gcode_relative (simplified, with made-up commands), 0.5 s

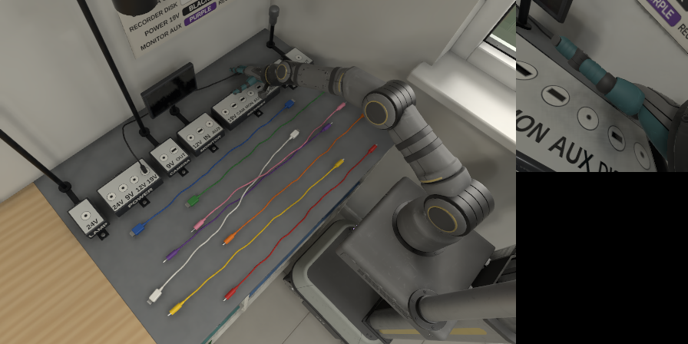R 730 -12 799, 20 15 -97, 98 -6 19, 81, tips 104 16 34, 22 116 86, 4 111 100. Base. Camera 205 499 1655, 29 -34 -90, -70 -72 5

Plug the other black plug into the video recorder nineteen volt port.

G91 G1 X11.0 Y-12.4 Z43.3 A7.8 B3.5 C-6.9 S80.6
